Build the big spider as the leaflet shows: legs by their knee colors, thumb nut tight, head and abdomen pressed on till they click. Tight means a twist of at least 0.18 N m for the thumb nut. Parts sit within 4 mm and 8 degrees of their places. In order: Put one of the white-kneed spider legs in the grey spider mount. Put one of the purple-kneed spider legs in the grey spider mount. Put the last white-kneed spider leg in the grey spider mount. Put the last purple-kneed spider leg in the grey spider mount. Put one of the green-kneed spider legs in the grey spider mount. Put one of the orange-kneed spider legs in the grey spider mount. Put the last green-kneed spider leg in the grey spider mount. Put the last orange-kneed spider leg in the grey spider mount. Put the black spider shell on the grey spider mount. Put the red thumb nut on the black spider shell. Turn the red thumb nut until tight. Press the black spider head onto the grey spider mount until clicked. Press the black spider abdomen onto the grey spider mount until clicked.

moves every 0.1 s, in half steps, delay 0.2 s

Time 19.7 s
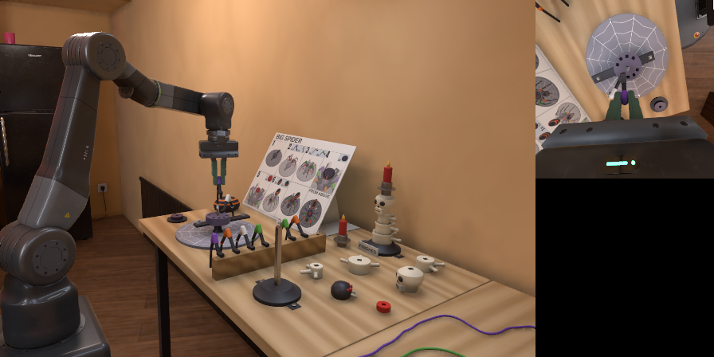C513 R460569545500600499404500472012e401481479

R499522498
hold
hold
hold
R499498498
hold
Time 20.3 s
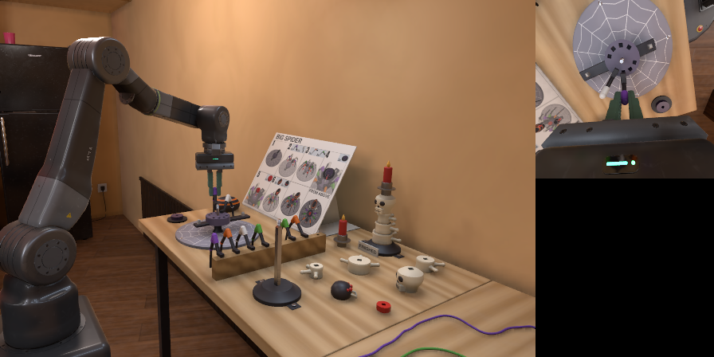C513 R458577548500600500404500473012e402483483

R501498497
hold
hold
R498498496
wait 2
R497504499503500501500
R497512499504500500500
R499516498
R498516496
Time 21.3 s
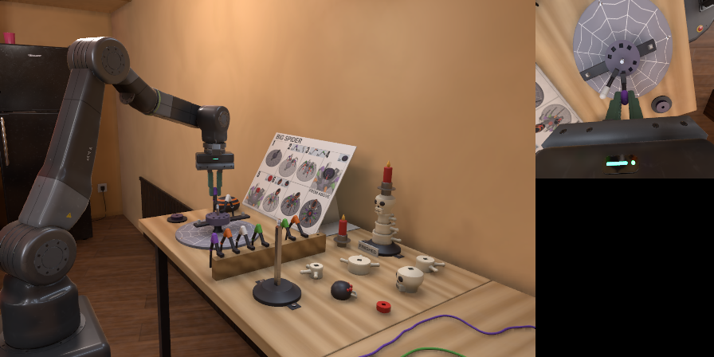C513 R458578548500600500404500473012e402483483

R498518496
R499516498
R499510498
hold
hold
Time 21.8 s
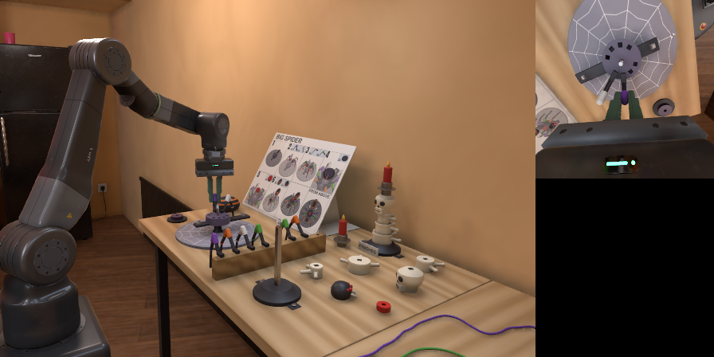C513 R457583548500600502404500473012e403484484

hold
R499498498501500502514
R499498498501500502512
hold
hold
hold
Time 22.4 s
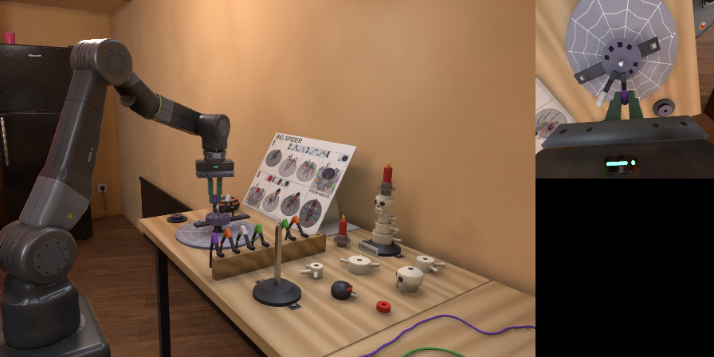C513 R458583548499600502404500473012e403484484

hold
R499490498
R499478498
R503462488
R510448469499498498500
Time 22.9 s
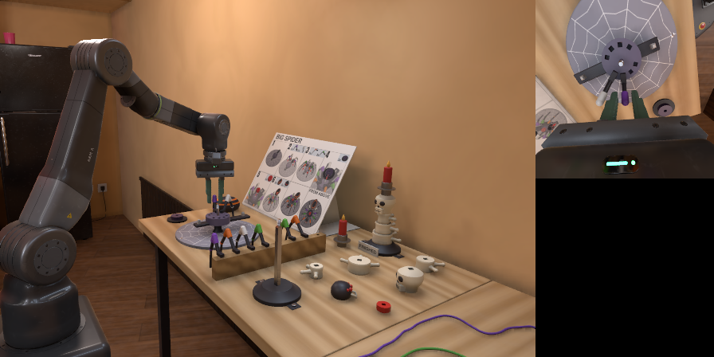C513 R458582548499600502404500473024e403484484

R520448443499494498500
R531466414499488498500
R541484392497484499500
R543490386497484499500
R542494389497484499500
